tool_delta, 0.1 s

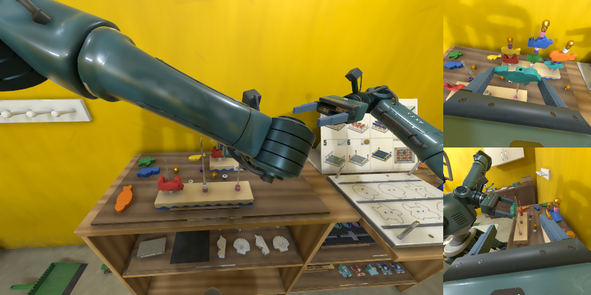R 246 138 404, -97 15 -19, -19 0 98, 91. L 48 196 333, -11 49 86, 99 13 5, 93. Base. Camera 409, 0 52 86, 100 0 0

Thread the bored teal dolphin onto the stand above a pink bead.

R500500500 L495501501500500500497
